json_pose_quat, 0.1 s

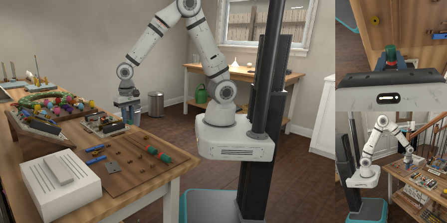R 489 90 79, 0 1 -100, 70 71 0, 24. Base. Camera 257 1040 459, 5 -94 -33, -100 -6 0
{"arm": {"position": [0.489, 0.090, 0.079], "rotation": [0.003, -0.380, -0.925, -0.002], "gripper": 0.024}, "base": [0.000, 0.000, 0.000]}

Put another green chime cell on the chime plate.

{"arm": {"position": [0.528, 0.035, 0.078], "rotation": [0.000, -0.379, -0.925, 0.000], "gripper": 0.000}}
